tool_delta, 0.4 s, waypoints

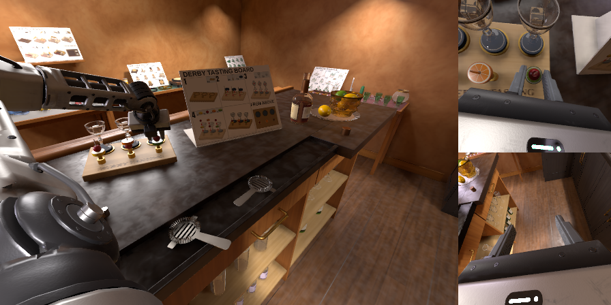R 519 137 65, 55 53 65, 76 0 -64, 76. L -249 298 630, -15 79 60, 97 0 23, 31. Base. Head 48 30. Camera 383, 0 50 87, 100 0 0

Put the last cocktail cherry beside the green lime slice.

L534499440 B500500500 E499500
